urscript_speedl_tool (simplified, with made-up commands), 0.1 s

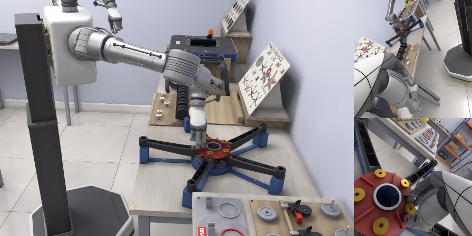R 120 745 1225, 0 100 0, -3 0 -100, 27, tips 15 29 134, 26 72 135, 7 72 135, -11 44 71. L -361 528 2119, 0 100 0, -54 0 84, 4, tips 17 -36 122, 19 -66 124, 7 -47 80, -11 -43 71. Base. Camera 1620, 2 46 89, 100 -4 0

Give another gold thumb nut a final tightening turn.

right: speedl(in_tool([0.003, -0.004, -0.047, 0.00, -0.01, 0.04]), a=5)
right: rq_move(184)
right: set_thumb([0.001, -0.012, 0.000])
right: set_index([0.000, 0.011, 0.000])
right: set_middle([0.000, 0.011, 0.000])
right: set_ring([0.000, 0.000, 0.000])
left: speedl(in_tool([0.000, 0.000, 0.000, 0.00, 0.00, 0.00]), a=5)
left: rq_move(246)
left: set_thumb([0.000, 0.000, 0.000])
left: set_index([0.000, 0.000, 0.000])
left: set_middle([0.000, 0.000, 0.000])
left: set_ring([0.000, 0.000, 0.000])
set_base([0.000, 0.000, 0.00])
